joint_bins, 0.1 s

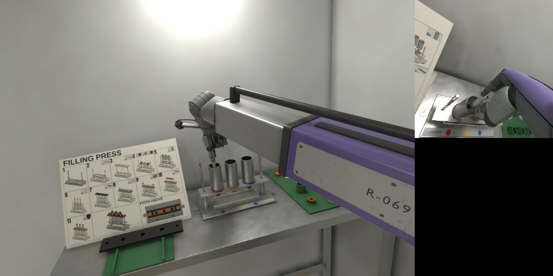R joints -25 100 180 -26 -74 46, 748 254 1066, 0 0 -100, 94 -34 0, 4, tips 16 32 121, 16 69 123, 7 32 72, -8 28 67, -17 31 58. Torso joints 650. Base. Camera 8 356 1366, 95 -12 -29, -16 -98 -14

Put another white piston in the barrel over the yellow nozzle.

130 131 128 129 126 125 33 128 128 128 128 127 128 128 128 127 128 128 129 128 128 129 128 128 128 128
